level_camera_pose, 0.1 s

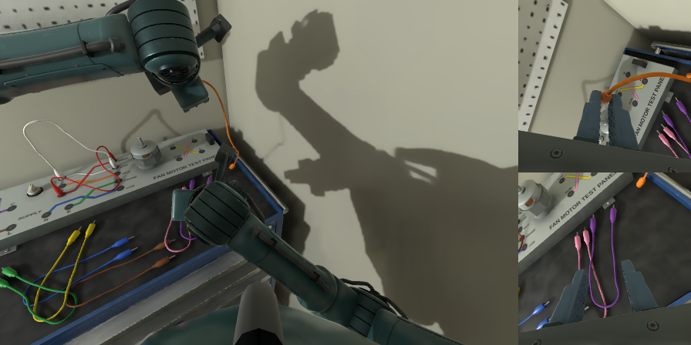R -115 359 300, -32 68 66, 95 25 20, 40. L -148 180 440, -23 58 79, 45 78 -44, 10. Base. Head 0 43. Camera 1426, 0 68 73, 100 0 0
R471590325468568566595525520040 L463545360477558579545578456010 B500500500 E500500

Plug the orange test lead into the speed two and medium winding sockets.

R471587329475572565597515520040 L461534359481555581571565473000
